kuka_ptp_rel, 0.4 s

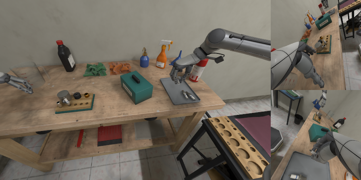R joints 68 83 -57 110 122 -64 -40, 576 -309 284, -1 0 -100, 21 98 0, 7, tips 17 39 134, 26 62 135, 6 62 135, -11 47 60. L joints 23 92 -9 106 117 -69 -33, 539 474 303, 0 0 -100, -58 82 0, 104, tips 9 10 133, 25 -112 135, 6 -113 135, -11 -113 131. Torso joints 662. Base. Head -8 42. Camera 137 -11 646, 73 -10 -67, -14 -99 0

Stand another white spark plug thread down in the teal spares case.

R: PTP_REL {A1 6.69, A2 -3.16, A3 -1.81, A4 3.41, A5 -10.75, A6 4.36, A7 26.43}
R: GRIP(0.0)
R: SET_thumb({thumb_x -1.9, thumb_y -0.1, thumb_z 0.2})
L: PTP_REL {A1 -0.05, A2 0.02, A3 0.03, A4 -0.01, A5 0.03, A6 0.02, A7 -0.04}
